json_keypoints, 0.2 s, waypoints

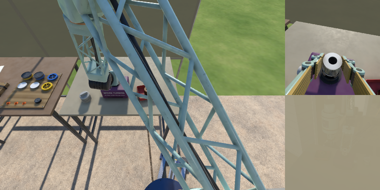R 619 662 174, 70 30 -64, 40 -92 0, 54. Base. Camera 50 235 832, 57 20 -79, 34 -94 0
{"arm": {"points": [534.2, 625.4, 251.4, 603.8, 695.6, 173.9, 633.2, 627.6, 174.1]}, "base": [0.0, 0.0, 0.000]}

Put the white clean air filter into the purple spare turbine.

{"arm": {"points": [533.4, 625.1, 249.5, 603.8, 693.2, 171.9, 631.4, 629.3, 172.1]}, "base": [-0.1, 0.0, 0.000]}
